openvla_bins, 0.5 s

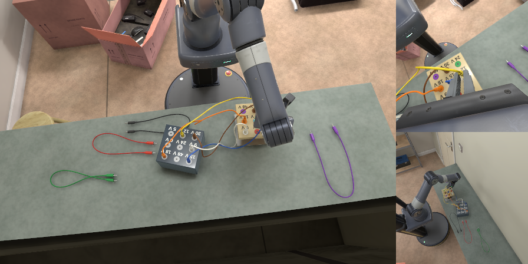R 246 -54 876, 19 -24 95, 97 18 -15, 10. Base. Camera 968, -8 -36 -93

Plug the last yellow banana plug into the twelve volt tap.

127 128 128 128 128 128 0 128 128 128
